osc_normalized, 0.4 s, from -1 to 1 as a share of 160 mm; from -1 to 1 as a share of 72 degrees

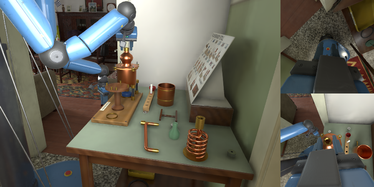R 459 156 1065, -2 72 -69, 100 2 0, 36. L 307 344 673, 0 0 -100, 50 -87 0, 27. Base. Camera 473 -802 1176, 6 93 -35, 100 -6 2

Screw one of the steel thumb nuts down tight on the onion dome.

[-0.004, 0.001, 0.046, 0.000, 0.000, 0.000, 0.24, 0.000, 0.000, 0.000, 0.000, 0.000, 0.000, 0.42, 0.000, 0.000, 0.000]
